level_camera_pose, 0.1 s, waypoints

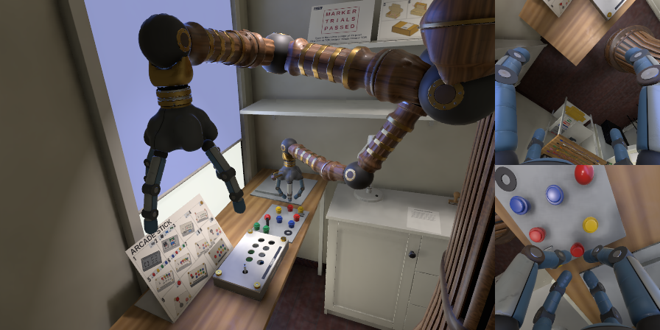R 174 771 1352, 0 100 0, 17 0 99, 36, tips 0 -28 178, 28 0 179, 0 28 179, -28 0 179. L -132 272 507, 0 100 0, 47 0 88, 195, tips 0 110 179, 110 0 179, 0 -110 179, -110 0 179. Base. Camera 1722, -3 39 92, 100 7 0
R543693588500600500517500599036t500500500i500500500m500500500r500500500 L467568377500600500547500588195t500500500i500500500m500500500r500500500 B500500500

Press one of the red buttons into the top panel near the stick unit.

R543693588500600500518500598036m500499500
